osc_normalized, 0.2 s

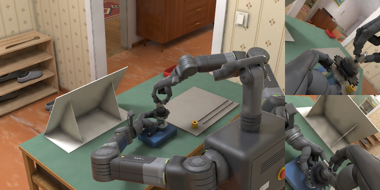R 533 -86 177, 0 0 -100, 90 44 0, 12, tips 11 36 121, 23 65 125, 6 60 122, -10 40 64, -21 39 58. L 535 -76 87, -42 -90 -15, -91 42 0, 34, tips 15 -23 124, 24 -72 126, 6 -72 125, -10 -43 56, -22 -42 51. Base. Camera -465 872 991, 67 -56 -49, -65 -76 0

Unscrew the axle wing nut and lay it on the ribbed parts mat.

[-0.001, 0.006, 0.001, -0.003, 0.001, -0.003, 0.18, 0.010, -0.026, 0.004, 0.001, 0.008, 0.000, 0.000, 0.021, 0.005, 0.000, 0.000, 0.000, 0.000, 0.000, 0.000, 0.000, 0.007, 0.001, 0.000, 0.000, 0.000, 0.61, 0.000, 0.000, 0.000, 0.000, 0.000, 0.000, 0.000, 0.000, 0.000, 0.000, 0.000, 0.000, 0.000, 0.000, 0.000, 0.000, 0.000, 0.000]
